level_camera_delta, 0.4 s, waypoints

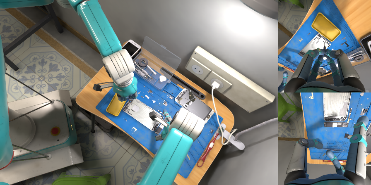R 142 704 105, 0 100 0, 99 0 16, 16, tips 0 -15 111, 93 0 111, 0 14 111, -95 0 110. L -8 685 256, 11 99 -3, -83 11 55, 4, tips 0 9 123, 9 0 123, 0 -8 123, -10 0 124. Base. Camera 785, 4 93 36, 100 -5 0

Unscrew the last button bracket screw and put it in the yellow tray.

R500500500500500500501i503500496m500500500r499500499 L500503500500500500496t500493496i488502493m501512493r513502493 B500500500
